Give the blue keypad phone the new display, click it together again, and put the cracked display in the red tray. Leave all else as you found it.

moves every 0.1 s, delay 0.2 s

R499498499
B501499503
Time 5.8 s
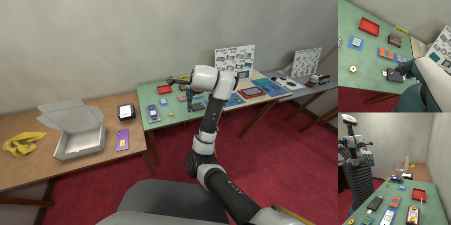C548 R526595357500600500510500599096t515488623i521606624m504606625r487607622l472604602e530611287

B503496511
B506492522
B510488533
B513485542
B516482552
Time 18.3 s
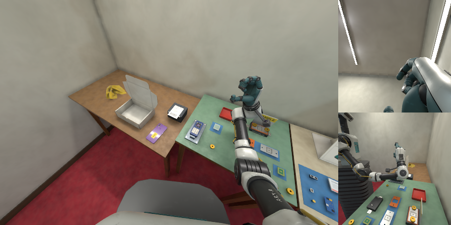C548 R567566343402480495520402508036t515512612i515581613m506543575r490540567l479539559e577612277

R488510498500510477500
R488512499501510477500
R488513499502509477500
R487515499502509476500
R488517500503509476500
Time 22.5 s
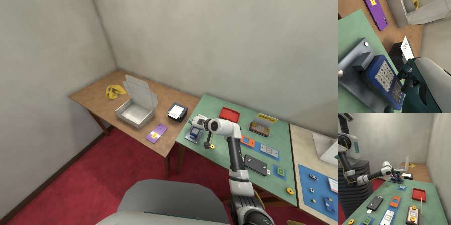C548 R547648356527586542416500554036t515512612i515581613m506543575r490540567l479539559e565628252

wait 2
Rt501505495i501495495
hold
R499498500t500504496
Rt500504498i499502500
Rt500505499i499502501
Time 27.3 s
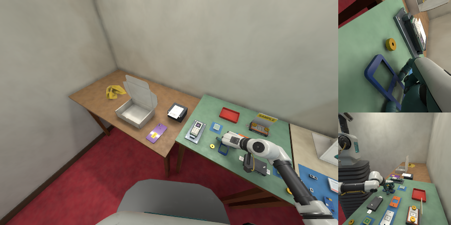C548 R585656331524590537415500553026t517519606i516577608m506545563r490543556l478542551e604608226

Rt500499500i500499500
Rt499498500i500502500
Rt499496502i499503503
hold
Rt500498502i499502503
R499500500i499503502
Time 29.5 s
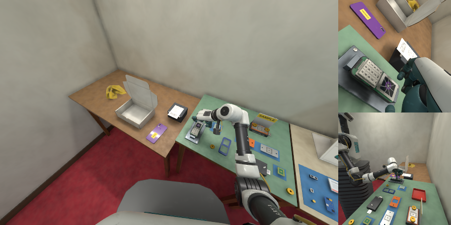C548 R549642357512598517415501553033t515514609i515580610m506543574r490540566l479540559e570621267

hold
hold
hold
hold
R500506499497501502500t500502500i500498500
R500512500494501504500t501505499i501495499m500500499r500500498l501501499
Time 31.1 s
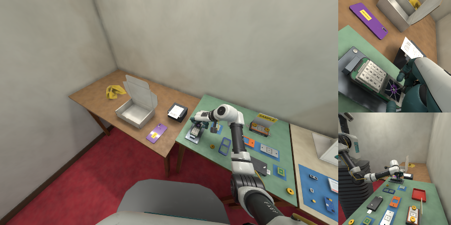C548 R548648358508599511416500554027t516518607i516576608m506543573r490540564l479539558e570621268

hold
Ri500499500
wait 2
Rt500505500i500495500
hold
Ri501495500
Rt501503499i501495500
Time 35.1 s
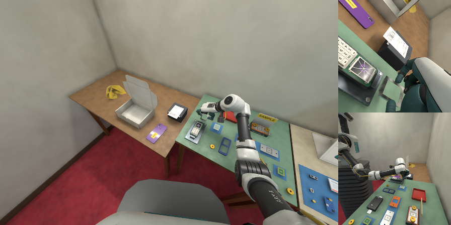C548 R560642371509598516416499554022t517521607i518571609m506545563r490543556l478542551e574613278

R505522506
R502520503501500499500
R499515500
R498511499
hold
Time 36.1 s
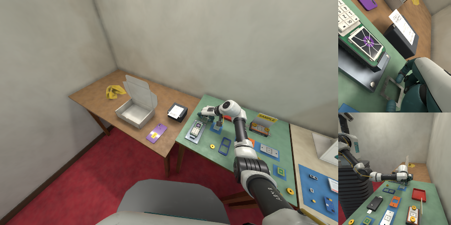C548 R564655376511598518416500554022t517521607i517571609m506545563r490543556l478542551e573612280

Rt501500500i500499500
Rt500498500i500502500
Rt499495500i500504500
Rt499495500i500505500
Rt499498500i499504500m500499504r500499502l500499501
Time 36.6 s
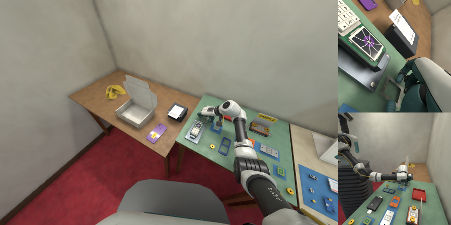C548 R564656376511598518416500554024t517520607i517572608m506545563r490543556l478542551e573612280

Rm500499506r500498506l501498505
Ri500501499m500500506r500499504l500499504
R499492499i500500499m500500506r500497504l501498504
R499481498m500499505r500498504l501499505
R497472496500500500500m500499504
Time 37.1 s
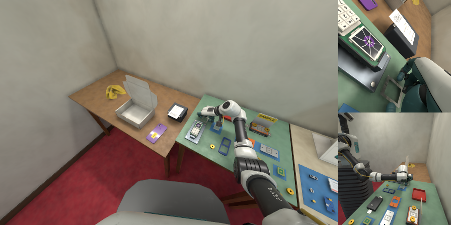C548 R564655376511598518416500554029t516517607i516577608m506545570r490541561l478540555e573612280

R493469492499500501500
R488473487498500501500m500500501r500500502l500500501
R484480481498500501500
R479488475497500501500r500501501
R473495468497500502500
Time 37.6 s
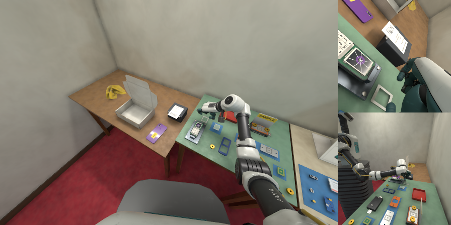C548 R560642371510598516416500554028t516517607i516576608m506544574r490539565l479539559e574613278

R472499468497500502500
R476502472
R484501482499500501500
hold
R498499498
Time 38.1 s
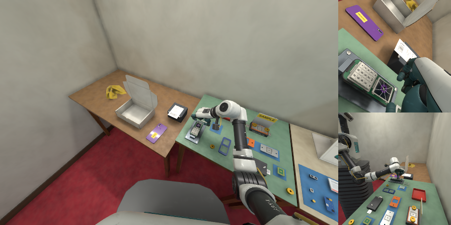C548 R548642357508599513416499554028t516517607i516576608m506544574r490540566l479539559e570620268

hold
hold
R499507499499500500500t500503499i500497500
R499515499
R500515499
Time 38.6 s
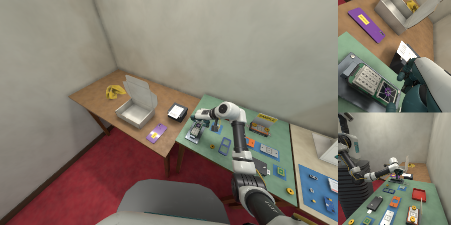C548 R548643357507599512416500554027t516518607i516576608m506544574r490540566l479539559e570621268

R500509500t500503499i500498499
Rt501500500i500499500
R498500499t500501500i500497499
Rt501504500i501494499m500500497r500500497l500500498
R499499499t500500501i500501501m500500501r500500501l500500501
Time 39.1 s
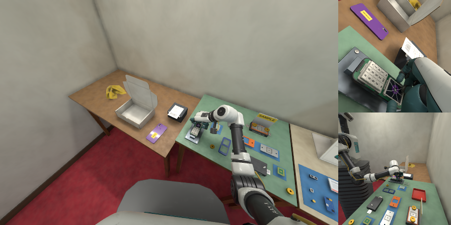C548 R548648357507599512416500554023t516521606i517573607m506544574r490540566l479539559e569621267

Rm500500501r500500501l500500501
Rt501503500i500501501
Ri500500501
Rt501505500
Rt500504500
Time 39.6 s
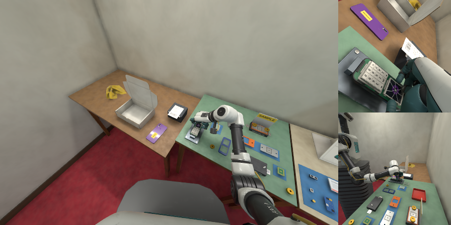C548 R548648357507599512416500554018t517524606i517571607m506544574r490540566l478539560e569621267

Rt499499500i500499500
Rt499502499i500496499m500500498r500500498l500500498
Rt500502499m500500497r500500497l501500497
R499497499m500500497
R499495499t501503499m500500497r500500498l501501498
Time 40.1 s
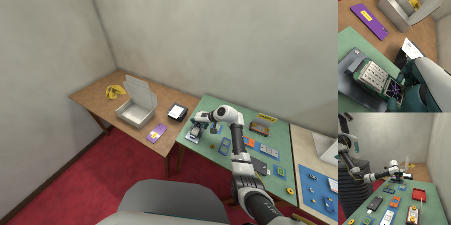C548 R548648357507599512416500554017t517525606i517570607m506544573r490540565l478539559e569621267

R499493500t501504499i501496499r500501498
R499490500i501495499m500500498r500501498l500501498
R499487499t500505498m500500497r500500497l500500498
R499488499t500504499i500496499m500500497r500500497l500500498
R499493499m500500497l500500498
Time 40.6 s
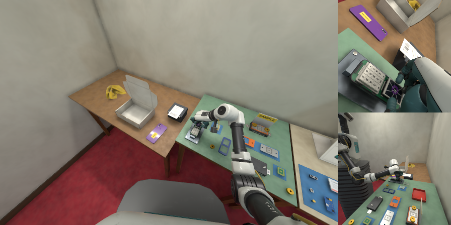C548 R548645357507599512416500554017t518525607i517570608m506544569r490541561l479540556e570621267

Rm500500497r499501498l500501498
R499498499m500501498l500501498
hold
R500497500m500501499r500501498
R503489501500500499500r500501499
R510482503501500499500t500503499i501497499
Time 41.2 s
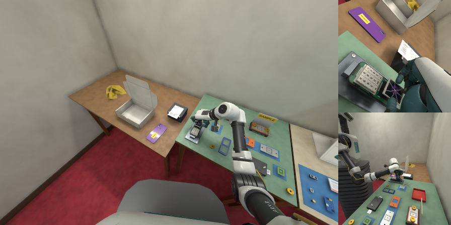C548 R548643357507599512416500554017t518525607i517570608m506544565r490542558l478541552e570621268

R523482509503500498500m500499501r500500501
R536488514505500497500l500500501
R544493517507501495500i500497499m500499502
R546497517508501494500r500500501
R544498516509501494500
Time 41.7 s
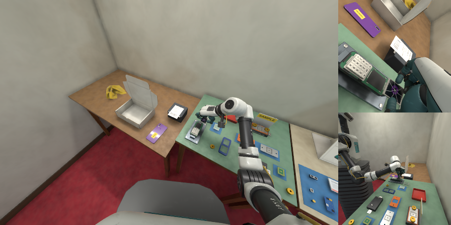C548 R560637362511598517416500554017t518525607i517570608m506544565r490542558l478541552e579615271

R545498517509501494500
R545498517509501494500
R545498517509501494500l501499501
R544499517509501494500
R545498517509501494500
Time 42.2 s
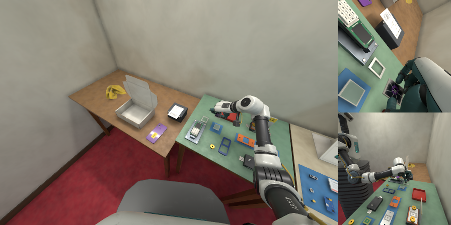C548 R582637370520594529417500556017t518525607i517570608m506544566r490542559l478541553e587610271

R545500516508501495500
R541503515506501495500
R530510511504501496500i501496499l500501499
R517514506503501498500t500504498i501496498m500501499r500500499
R506511502t500505498i501495498m500501498r500501498l500501498
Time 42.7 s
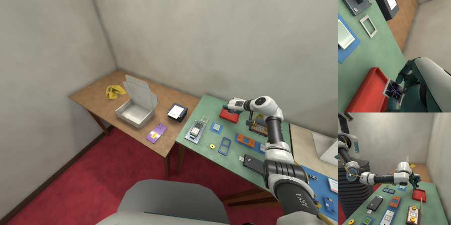C548 R608638380530586542418501557017t518525607i517570608m506544566r490542559l479540554e593601276

R501502500501500499500t499503499i500497499
Rm500499500r499500500l501500500
Rt500503499m500499502r500499501
Rl500499502
R498503502500499500500i500498499r500500501
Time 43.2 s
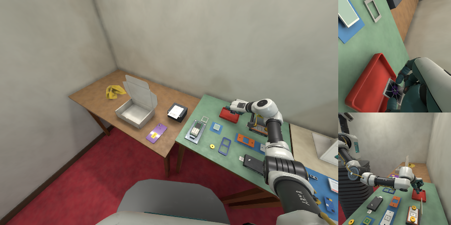C548 R611642382531585543418501557017t517525607i517570608m506545564r490543557l478541552e593601276

R495512508500498500500t500502499m500500501r500500501
R493519509500497501500m500500501r500500501
R494521506l501500501
R497519502501499500500m500500501r500500501
R498514499
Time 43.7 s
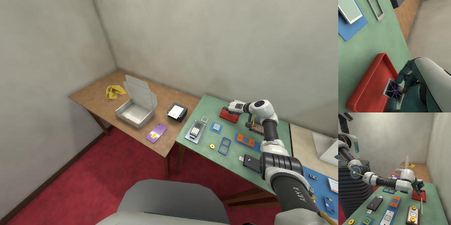C548 R610648385529585544416500555017t517525606i517570608m506544567r490542559l478540554e589600281

R499508498
hold
hold
hold
hold
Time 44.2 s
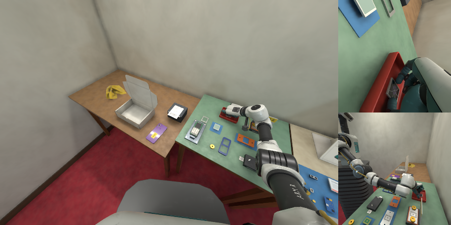C548 R609654385528585545416499554016t517525606i517569607m506544568r490542560l479540555e588600282

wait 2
R498497499
hold
Rt500503499i500498499
hold
Rt501503500m500500499r500500499l500500499
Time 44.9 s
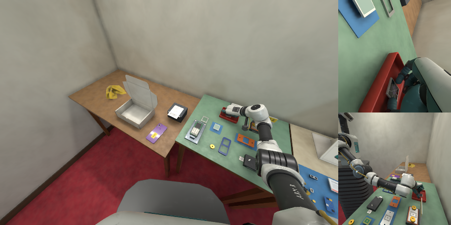C548 R609654385529585545416500554016t517525606i517569607m506544568r490542560l479540555e588600282

Rt500501500
Rt500499500i500499500m500500501r500500501l500500501
Rt500498500i500502500m500500501r500500501l500500501
hold
Rt500498500m500500501r500500501l500500501
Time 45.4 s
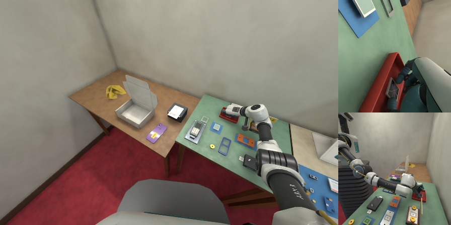C548 R609654385529585545416500554016t517525606i517569607m506544568r490542560l478540555e588600282

Rm500500504r500499503l501499502
R499490499m500500505r500498503l501499503
R499477499m500500504r500499503
R496466495499500501500r500500502l500500502
R489461489496500502500m500500501r500500502l500500502
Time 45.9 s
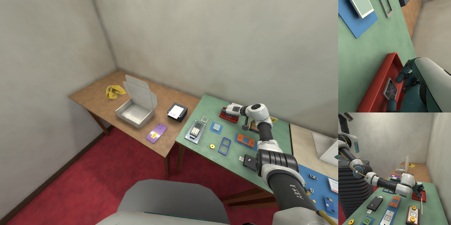C548 R609652385529585545416500554019t517523606i517571607m506544572r490540563l479539557e588600282

R479468480493501504500m500500501
R470481471490501507500
R463492465487501509500
R460496462485502510500
R459500461485502510500
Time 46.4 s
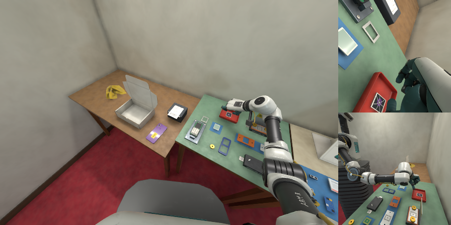C548 R599638376523591535417500555019t517523606i517571607m506544574r490540566l479539560e592603275

R461505462487501509500
R467511469489501507500
R478519480493500505500
R489518491497500503500
R496510497
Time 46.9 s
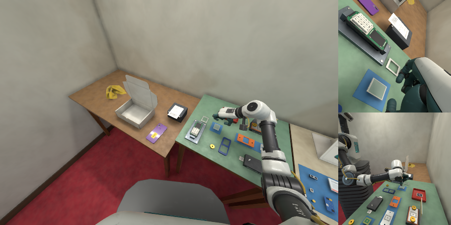C548 R580643357509599513418500558019t517523606i517571607m506544574r490540566l479539560e590612265

hold
R499498499
hold
R499499499t499497500i499503500
R499505501499498500500
R498511503499497500500
R498513503500497500500
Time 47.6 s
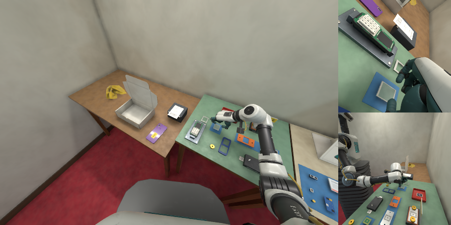C548 R579646356508599512418500558020t517522606i517572607m506544574r490540566l479539560e589612264

R498513502500497499500
R499510500
R499506499
hold
hold
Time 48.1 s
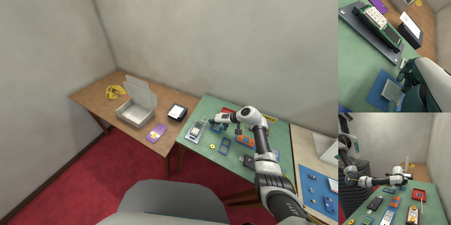C548 R579653358508599511416501554024t516520606i516574607m506544574r490540566l479539560e587613266

hold
Rt501505500i501495500
hold
hold
Rt500502500i500495500
Rt500497500i499500500
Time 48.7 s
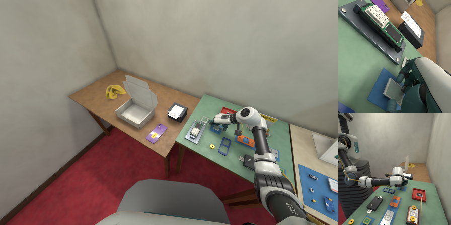C548 R579654357508599511416501554019t517524606i517570607m506544574r490540566l479539560e586613266

Rt500500499i500498499l500500499
Rt500504498i501495498m500500497r500500497l500500497
Rt500508498i501492498l501500497
Ri501492498m500500497r500500497
Rm500500497r500500497l501501498
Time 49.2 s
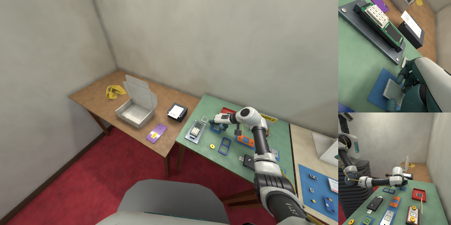C548 R579654357508599511416501554017t517524606i517568607m506544572r490540564l478539558e586613266

Rt501508497m500500497l501500498
R499497499m500500497r500500497l500500498
R499493499m500500497r500500497l500500498
R498486500
R493479500501500500500i502491496m500500497r500501497l500501498
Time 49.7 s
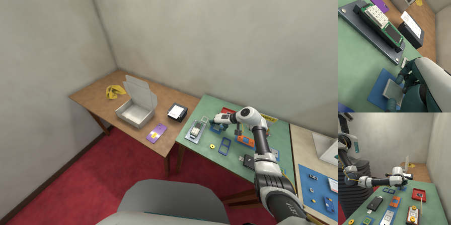C548 R579653357508599511416501554017t517524607i517568608m506544568r490540560l479539554e587613266

R486474499
R475477498
R463485498m500501498r499501499l500501499
R454493498
R448497498
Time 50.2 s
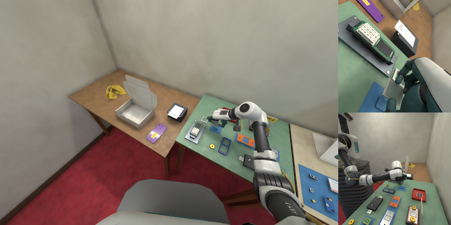C548 R569643357508599512416500554017t518524607i518568608m506544564r490541557l479541552e584614267

R452500498t500508497r500502499
R460504498
R475504498
R488501498
hold
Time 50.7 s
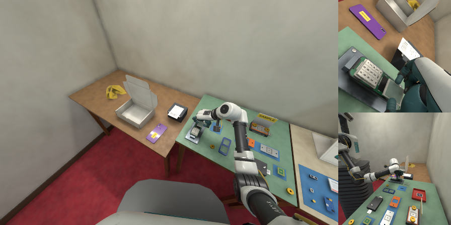C548 R548644357508599512416500554017t518524607i518568608m506545563r490543556l478541551e570621268

hold
hold
hold
R499499500
R499500500
hold
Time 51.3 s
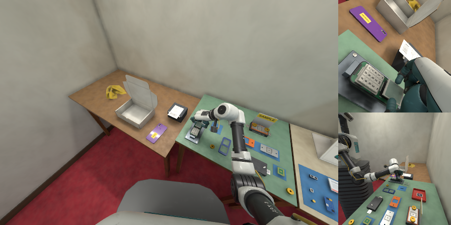C548 R547645357508599512416500554017t518524607i518568608m506545563r490543556l478541551e570621268

hold
hold
R499501500t500506498i501492497
R498503500500500501500t499506498
R498504500t499505498i500493497
R499503500
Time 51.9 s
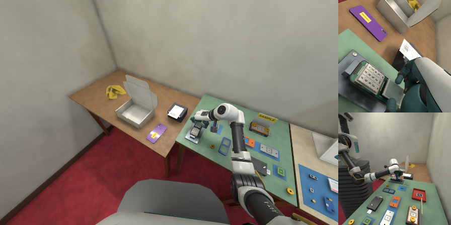C548 R547646357507599512416500554018t517524607i518568608m506545563r490543556l478541551e569621268

R499502499i501494497
R499502499
R499501498
Rt500504498i501494498
R499500497
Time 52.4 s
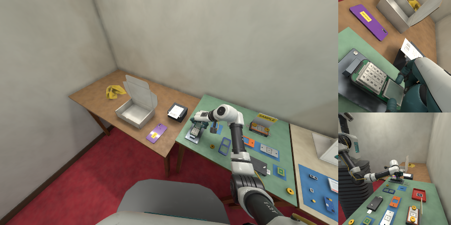C548 R547648357507599512416499554018t517524607i517569608m506545563r490543556l478541551e569621267

R500500497
R500500497
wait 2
Rt500502499i500497499
Rt500499500i500499500
Rt500498500i500502500
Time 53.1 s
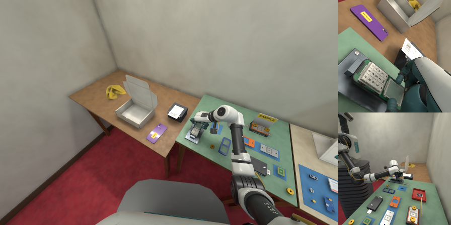C548 R547648357507599512416499554018t517524607i517569608m506545563r490543556l478541551e570622267

Rt500496500i500504500
hold
hold
hold
hold
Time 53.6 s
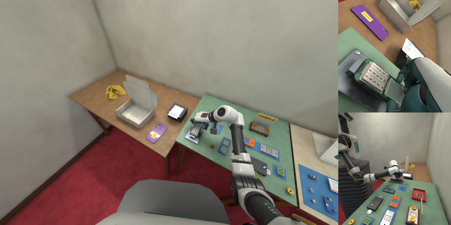C548 R548648356507599512416499554022t517521606i517572607m506545563r490543556l478541551e570622267

R499494500i500501500
R500486501
R505481507m500499503r500498502l500499502
R513482515m500499507r500499504l501497503
R521487524m500498507r500497504l500498505
R526494531m500500506r500499506
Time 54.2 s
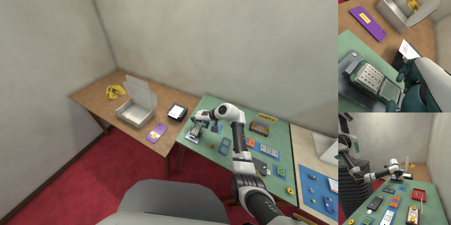C548 R548644358507599512416499554024t517520606i517573607m506544563r490543556l478541552e571620269

R525500531m500500505r500499503l500500502
R522506527r500500502l501500502
R516511518501500499500r500500502
R509516510l501500502
R504514504r500500502
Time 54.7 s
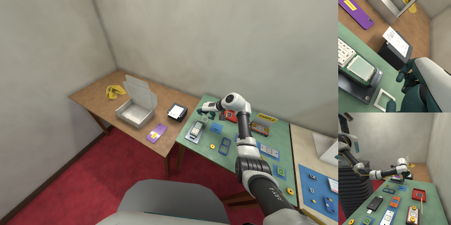C548 R561643372506599511416499554023t517520606i517573607m506543573r490540563l478539557e575610281

R500507501r500500502l500500502
hold
hold
hold
R499505499t499497500i499503500
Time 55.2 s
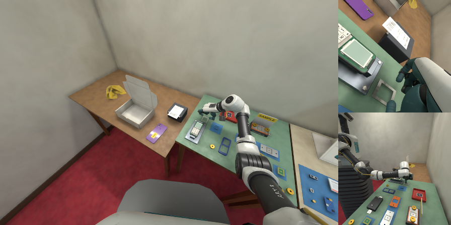C548 R564648375507599512416500554023t517520606i517573607m506543574r490540566l479539560e575609283

R500512498
R499516498500501499500
R499515498
R499510499
R499505499
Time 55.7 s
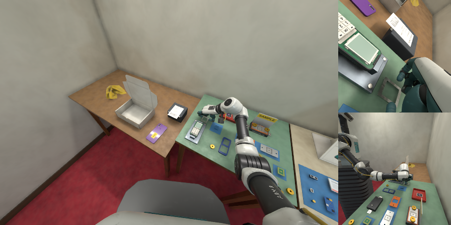C548 R564654375508599512416500554027t516517606i516576607m506543574r490540566l479539560e574610282

hold
hold
R499499499
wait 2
Rt501505500i501495501
R499499499500500500500
hold
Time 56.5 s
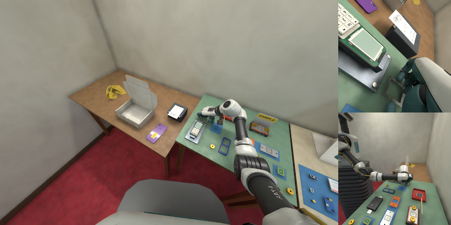C548 R564656375508599512416500554027t516517606i516576607m506543574r490540566l479539560e573610282

Rt500499500i500498500
Rt500502499i500496498r500500499l500500499
Rm500500498r500500498l500501498
R499498499t500503499r500500497
R499497499t500504499i501495499m500500497l501501498
R499493500l501500498
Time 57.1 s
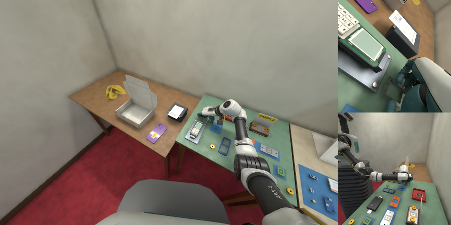C548 R564656375508599512416500554022t517521606i517572607m506543573r490540565l478539558e573610282

R499486499t500505499i501493499m500500498r500501498
R497478497t500506499m500500498l500500498
R494471494t500507498i501492497r500501498
R490470489t500508498i501491497m500500497r500501498l500501498
R485476483m500500497r500500497l500501498
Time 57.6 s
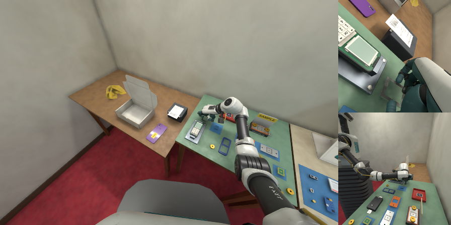C548 R563650374508599512416500554021t516521607i517571608m506543569r490541562l479540556e574610281

R479486476m500500497r499500497l500501498
R473493470t501510497i502489496m500500497r499501497l500501498
R472497468t501511497m500501498l500501498
R475498471499499500500t501512496i502488495
R482498481i502487495
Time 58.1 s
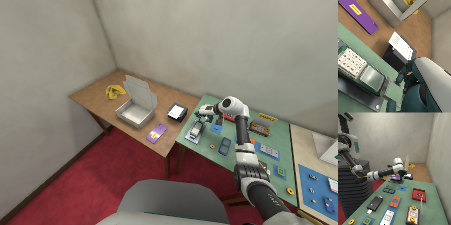C548 R553642363508599512416500555021t517521607i517571608m506543565r490542558l478541553e573616274

R491499491t501513496
Rt500510497i501490497m500501499r500501499
Rt500508497i501491497l500500499
hold
R499499500500500501500m500500499
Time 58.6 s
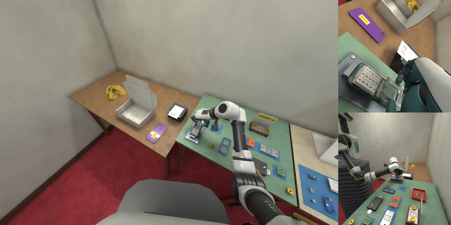C548 R548642357508599512416500554022t517521607i517571608m506545564r490543556l478542552e570620269

R499505500496500503500
R499510501492500504500
R498510501
R498506500
R499504499
